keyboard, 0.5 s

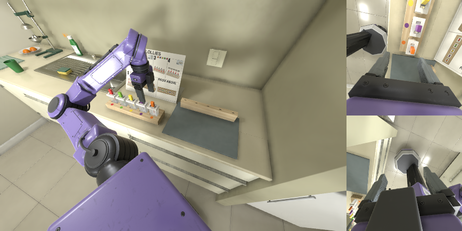R 361 244 -54, 0 100 0, 15 0 -99, 94. L -125 354 428, 0 100 0, 38 0 93, 70. Head 46 50. Camera 563, 0 77 64, 100 0 0

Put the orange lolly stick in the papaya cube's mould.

esc
